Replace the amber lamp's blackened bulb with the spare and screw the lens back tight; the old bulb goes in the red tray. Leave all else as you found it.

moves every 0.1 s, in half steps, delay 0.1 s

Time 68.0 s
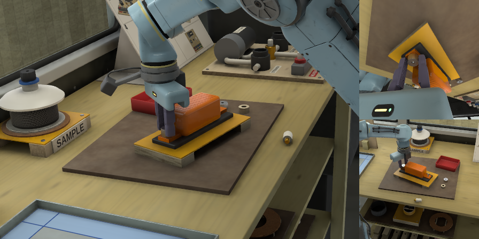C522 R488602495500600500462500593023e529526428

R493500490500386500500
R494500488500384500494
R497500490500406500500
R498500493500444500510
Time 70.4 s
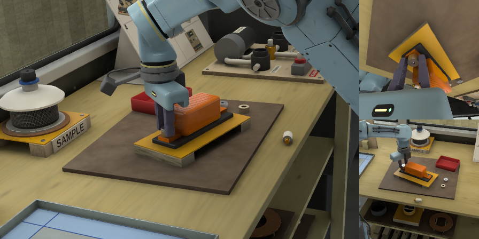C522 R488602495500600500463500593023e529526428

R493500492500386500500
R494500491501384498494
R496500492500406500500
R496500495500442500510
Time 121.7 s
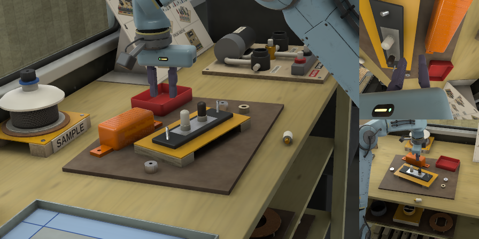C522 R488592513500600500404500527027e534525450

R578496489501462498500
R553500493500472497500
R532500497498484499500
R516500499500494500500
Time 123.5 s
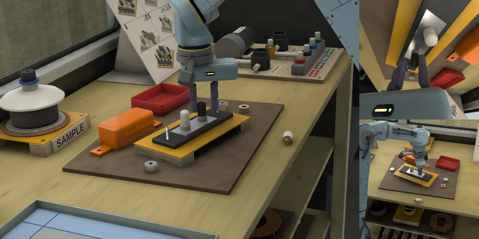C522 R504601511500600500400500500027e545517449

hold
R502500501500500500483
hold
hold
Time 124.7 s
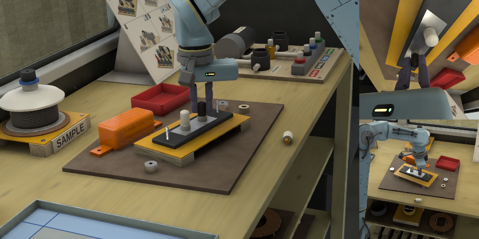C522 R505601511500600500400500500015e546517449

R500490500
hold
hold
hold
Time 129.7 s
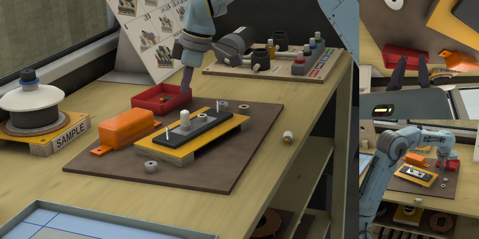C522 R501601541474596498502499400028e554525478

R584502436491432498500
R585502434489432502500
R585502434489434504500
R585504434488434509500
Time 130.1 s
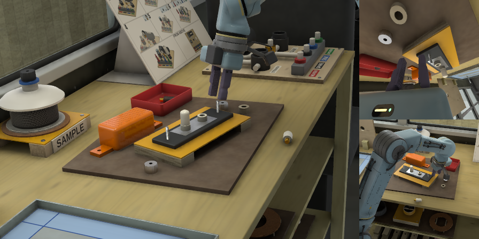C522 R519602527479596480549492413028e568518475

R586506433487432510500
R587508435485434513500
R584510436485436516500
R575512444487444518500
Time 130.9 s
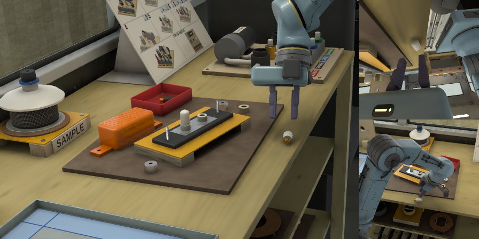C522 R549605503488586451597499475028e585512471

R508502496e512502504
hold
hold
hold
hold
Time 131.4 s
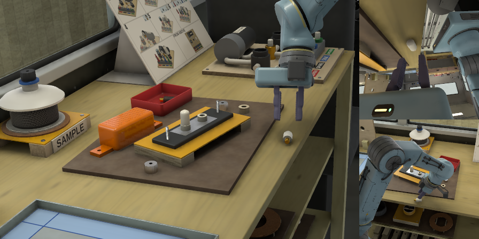C522 R550605503489586450598500478028e588512471

hold
R497514498500502500500e507506510
R495528496500504500500e513510522
R496538499500504500500e515514529
R497538500e514516531
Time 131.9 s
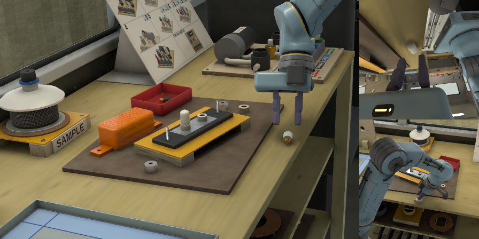C522 R549608502488586450597500476028e589513474

R497528500
R494514501
R494506501
hold
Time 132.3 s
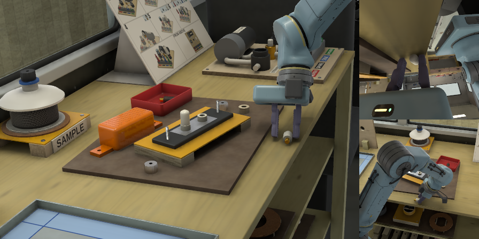C522 R549614502488586450597500476028e590516479

hold
R500500500499502502472
hold
R502500501500500500500
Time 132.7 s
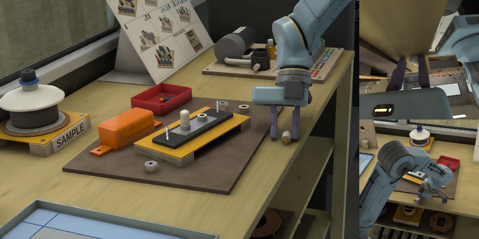C522 R548614502487586450597500475026e590516479

hold
hold
hold
hold
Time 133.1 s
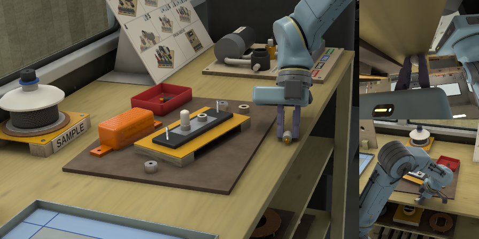C522 R548614502487586450597500475015e591516479

hold
R498486499500504497500
R493474500495512494500
R483472502489530484500
R475478506483548472500
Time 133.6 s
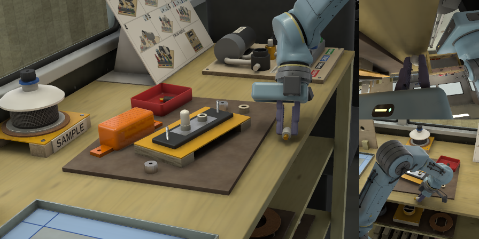C522 R548611502487585450596498471015e590515477

R468478506479558464500
R466478505478562463500
R465478506477562460500
R467478507477560460500
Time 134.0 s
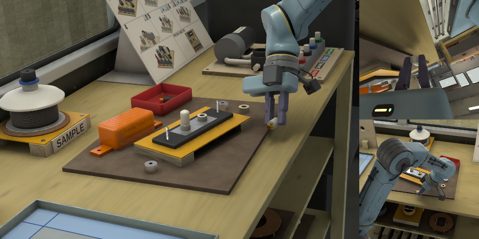C522 R541606504485581443573470438015e585516478

R465480506476560459500
R466480505477558457500
R465480506475556456500
R464480508474556455500
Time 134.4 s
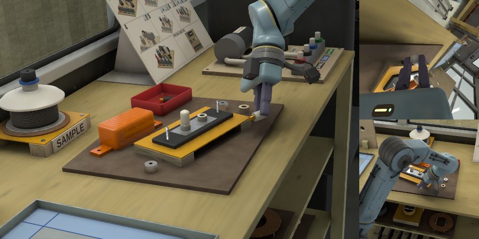C522 R534602505483576437527442423015e579518480

R464482508475556453500
R464484505475554453500
R464484505475552451500
R463486509473550449500
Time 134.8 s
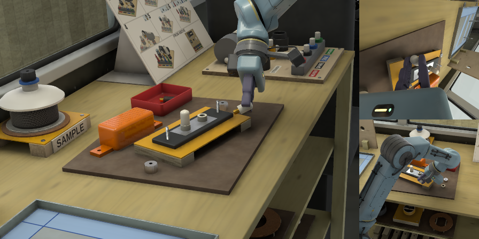C522 R526598507480570431473429435015e572520482

R463486509475548451500
R464488508473550449500
R462488507473548447500
R461488508471548445500
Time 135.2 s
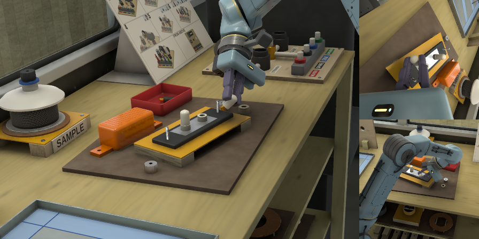C522 R518595508479563426428438468015e565524484

R461490508473544447500
R462492507472544444500
R462494507473540447500
R465498506475538451500
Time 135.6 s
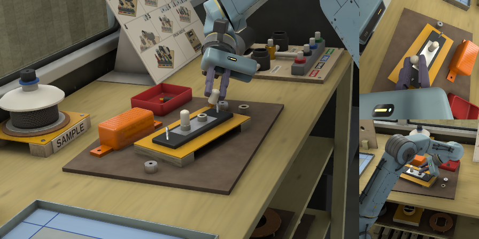C522 R510592510478556420404472506015e557529486

R478510506483524467500
R490518503491510486500
R497516500498504496500
R498508499
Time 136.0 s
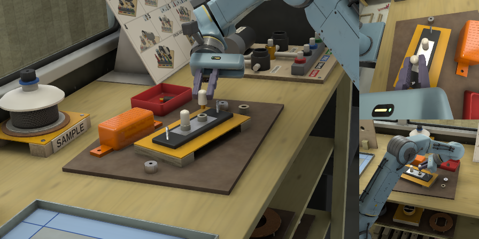C522 R505594511476551417404499527015e551534488

R500502500501500498500
hold
hold
hold
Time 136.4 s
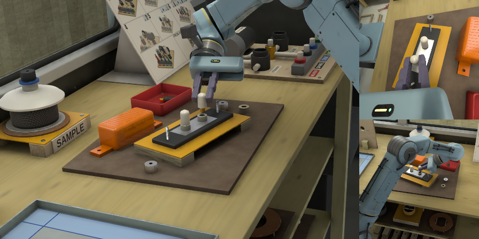C522 R505595511477552418404500527015e550534487

hold
R498504499
R498508499
R498510499
R500510500499502502500
R500508500
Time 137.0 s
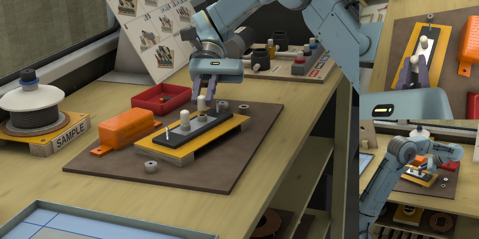C522 R504596511477552418404500527015e550535488

R500508500
hold
hold
hold
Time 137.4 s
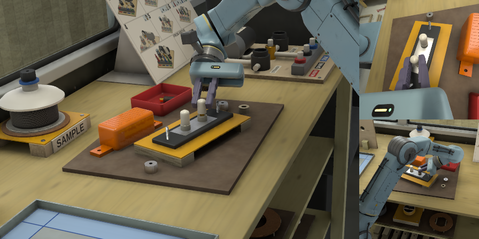C522 R504598511476551418404499528015e549535488

R500504500
R500510500
R500514500
R500514500
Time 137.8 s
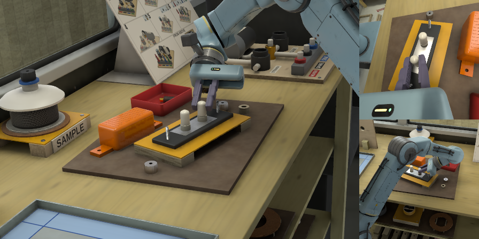C522 R504599511475551418404499528015e549536488

R500518500
R500524500
hold
hold
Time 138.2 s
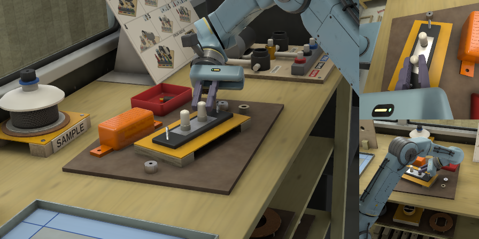C522 R504599511475550417404499529015e549536489

R500516500
R500510500
R500504500
R500500500
R500498500
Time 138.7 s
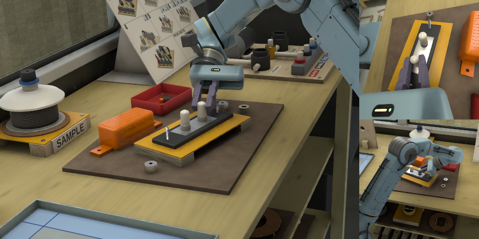C522 R504599511475551417404500528015e549536489

hold
hold
R500498500501500498510
hold
hold
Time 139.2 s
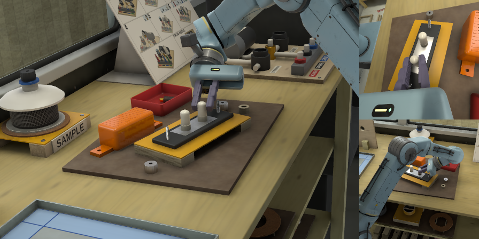C522 R504599511476551418404500528021e549536488

hold
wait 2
R499490502
R496478502
R492466501504500498500
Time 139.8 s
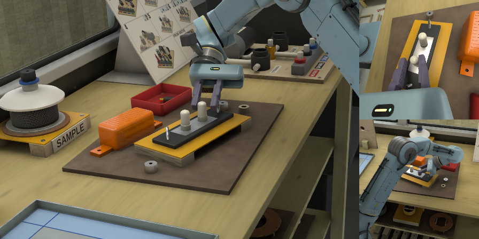C522 R504598511476551418404500528025e549535488

R484462501510502493500
R469472501521506486500
R455488503530508480537
R446498504534510478500
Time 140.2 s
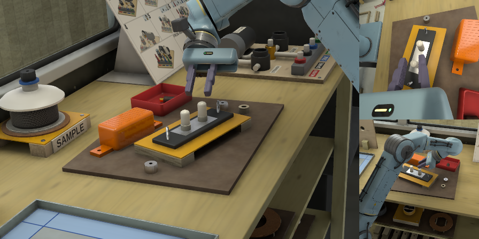C522 R500591512477559423405503530025e548533484

R445502506536512479500e450502450
R444506508537514478500
R442508506537514478500
R442508506537514481500
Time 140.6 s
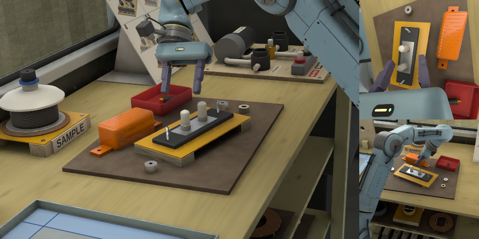C522 R489591513484580443409510540061e538533474

R444508508538514483500
R444510508538516483500
R444512508538516483500
R447514507538516486500
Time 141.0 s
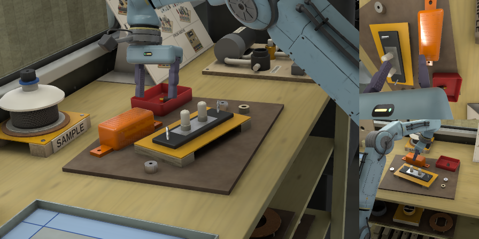C522 R476593515491595469415509552062e528536465

R448516508537516488500
R461514505529512492500
R474510505519508495500
R486504502510504497500
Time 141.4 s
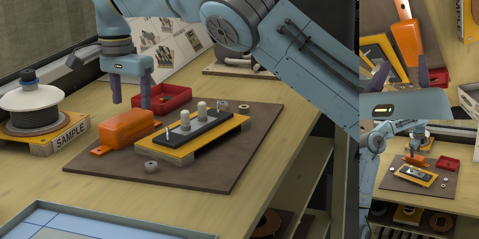C522 R466596516499600495422502563062e520541457

R494502501506502499500
hold
hold
hold
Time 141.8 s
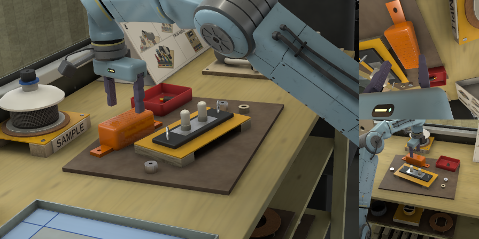C522 R464597517500600500423500564062e518542455

hold
hold
R500516500
R500532500
R501542498
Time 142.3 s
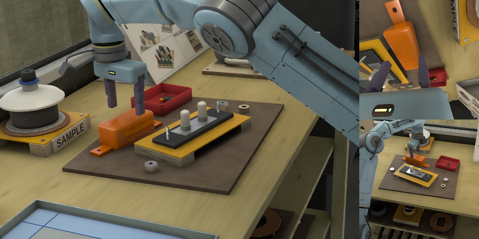C522 R464599517500600500423500564062e518543455

R503540500
R504532498
R504518498
R502506497
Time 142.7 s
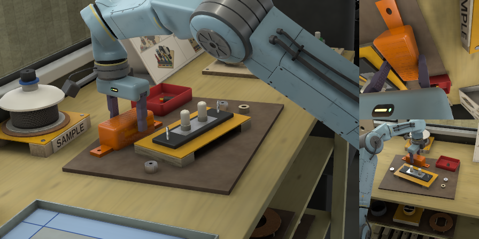C522 R465607516500600500423500564062e516544454

hold
hold
R500500500500500500485
hold
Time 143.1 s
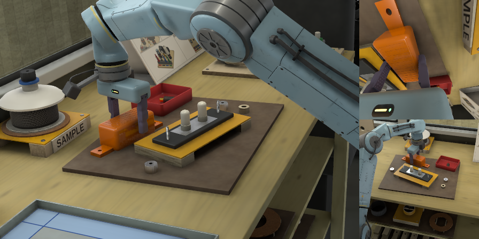C522 R465607516500600500423500564062e516544454

hold
hold
hold
R500500500500500500495
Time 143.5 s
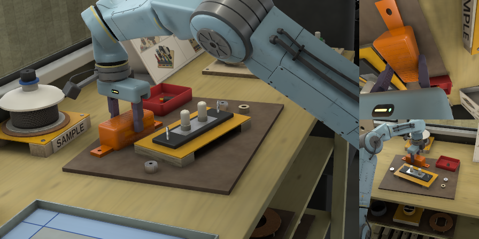C522 R465607516500600500423500564051e516544454

hold
hold
R503484500
R508466499
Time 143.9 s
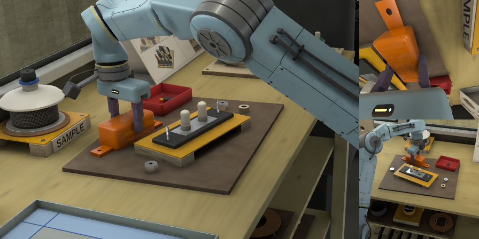C522 R465607516500600500423500564051e516544454

R528446496
R550436493
R570432488
R584438486
